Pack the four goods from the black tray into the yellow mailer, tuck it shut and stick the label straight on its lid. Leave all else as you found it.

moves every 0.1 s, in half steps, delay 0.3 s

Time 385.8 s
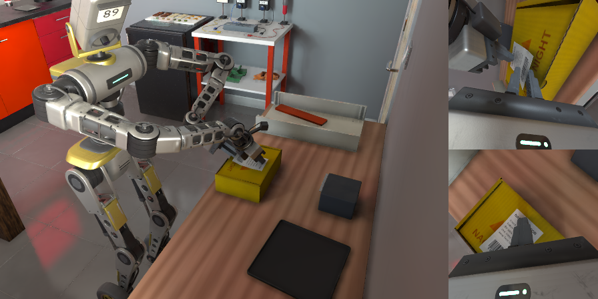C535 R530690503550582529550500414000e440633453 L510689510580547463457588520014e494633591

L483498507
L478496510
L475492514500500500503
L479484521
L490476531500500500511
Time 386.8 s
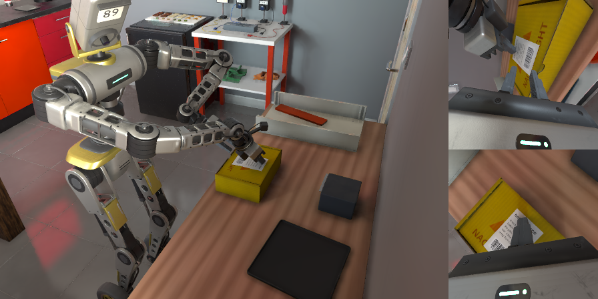C535 R530690503550582529550500414000e440631453 L506683521580547462457588520040e491628605

R467506514 L555476591500500500507
R478514510 L546480575
R491518505 L534486554
R498512501500500500500 L518492529
R498504501
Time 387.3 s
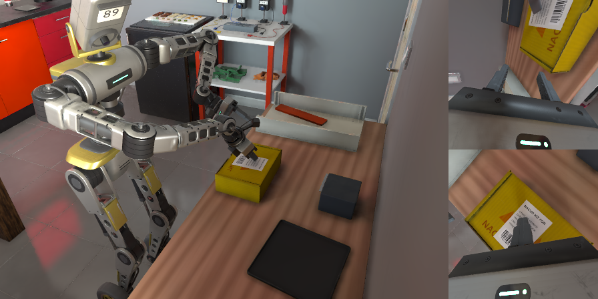C535 R522689507550582529550500413000e438630447 L521676545580547462457588520060e472618633

R495496503
R487488505
R475484512
R463490516
R466504517
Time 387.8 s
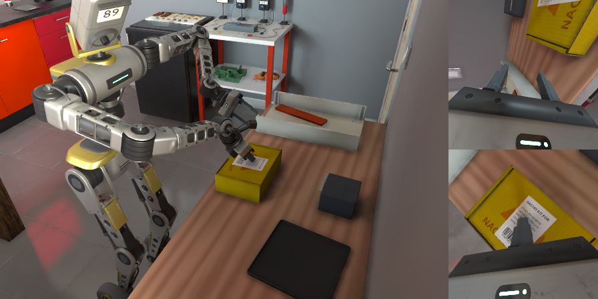C535 R520690508550582529550500413000e438630447 L524675551580547462457588520060e468618636

R476516511
R488518507
R495512503
hold
R498498501
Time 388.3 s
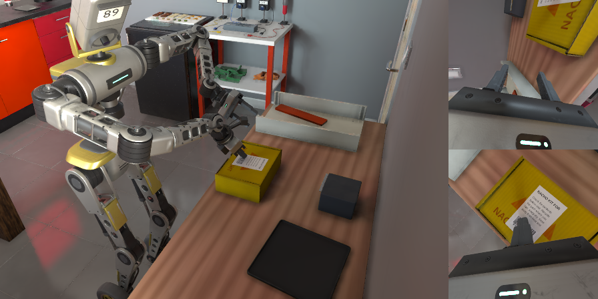C535 R513690511550582529550500413000e437631444 L524675551580547462457588520060e468618636

R495482498
R491466491500500500516e498474485
R472456470
R451454449500500500528
R437452436
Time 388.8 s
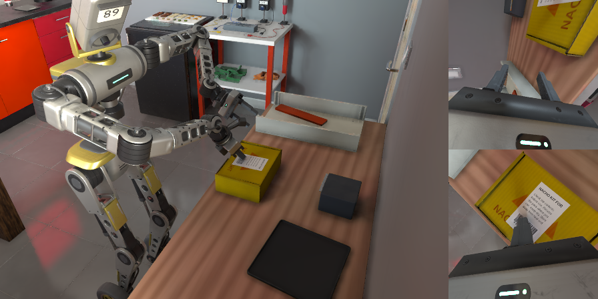C535 R512688511550582529550500413000e436628442 L524675551580547462457588520060e468618636

R432452430500500500517
R428454428e433462425
R432454430501500502509e427466430
R444462444e436474446
R460474460
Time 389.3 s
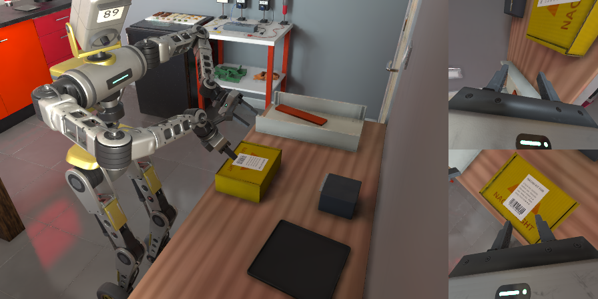C535 R497676496551581528550499413052e422620423 L524675551580547462457588520060e468618636

R479488479
hold
hold
hold
hold
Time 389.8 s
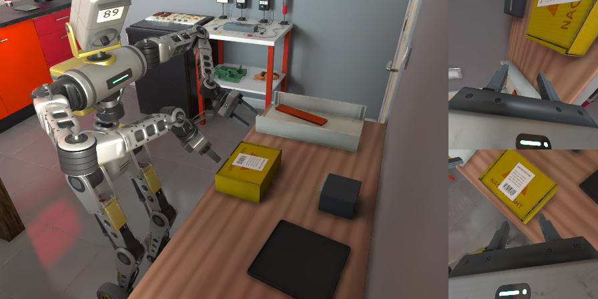C535 R486669485550582529550500413061e412616415 L524675551580547462457588520060e468618636

hold
hold
hold
hold
hold
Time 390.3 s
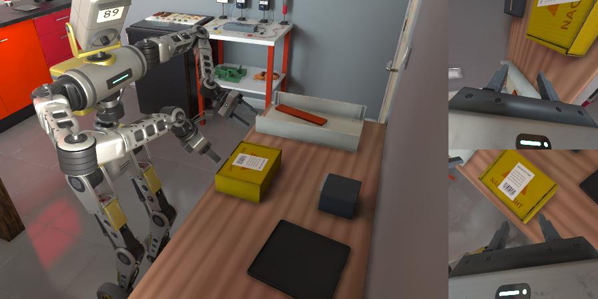C535 R486669485550582529550500413061e412616415 L524675551580547462457588520060e468618636

hold
hold
hold
hold
hold
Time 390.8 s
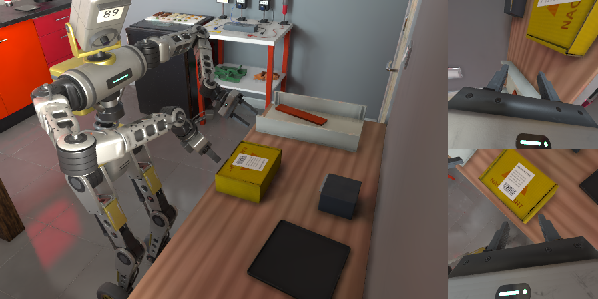C535 R486669485550582529550500413061e412616415 L524675551580547462457588520060e468618636

done
